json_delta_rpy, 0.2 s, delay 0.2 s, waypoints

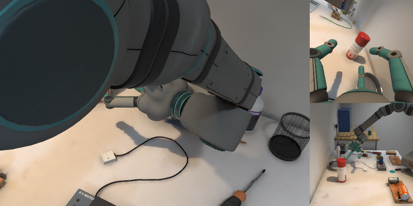R 445 516 161, -35 91 -23, 93 37 5, 98, tips 0 -88 179, 33 19 179, -44 25 179. Camera 299 -16 601, 28 67 -69, 94 -33 6

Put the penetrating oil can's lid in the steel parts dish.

{"arm": {"position": {"x": -3.1, "y": 20.9, "z": -17.9}, "rotation": {"roll": 6.3, "pitch": 9.3, "yaw": -7.8}, "grip": 0.54, "thumb": {"thumb_x": 0.0, "thumb_y": -0.2, "thumb_z": 0.0}, "index": {"index_x": 0.0, "index_y": 0.4, "index_z": 0.4}, "middle": {"middle_x": -0.5, "middle_y": 0.0, "middle_z": -0.4}}}
